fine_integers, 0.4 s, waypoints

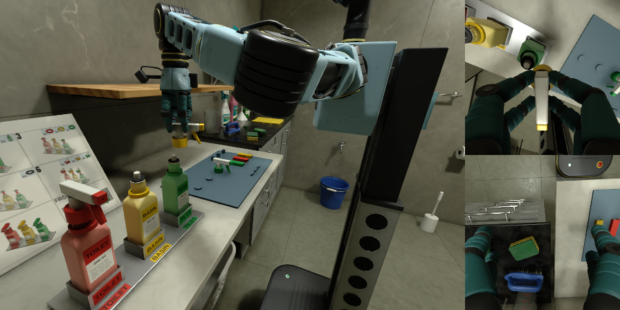R 348 -347 255, 0 0 -100, 0 100 0, 112, tips 19 -66 131, 19 66 131, -19 66 131, -19 -66 131. L 412 377 262, 0 0 -100, 45 -89 0, 10, tips 19 12 131, 19 -14 131, -19 -14 131, -19 13 131. Base. Camera 70 795 376, 39 -86 -34, -90 -43 4
34778,-34712,25465,4,-31392,-35,11170,1858,-6585,13116,1857,6570,13121,-1857,6570,13121,-1857,-6569,13121,41174,37667,26177,30524,7296,-39,1047,1860,1226,13079,1857,-1441,13129,-1857,-1394,13075,-1857,1295,13062,0,0,0

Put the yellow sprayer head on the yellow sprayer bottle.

34775,-34729,25482,6,-31400,-8,11170,1858,-6583,13116,1857,6567,13122,-1857,6567,13123,-1857,-6567,13122,38896,48598,26067,29737,10277,22,0,1860,154,12632,1857,277,12440,-1857,106,12475,-1857,-154,12395,-3,5,0
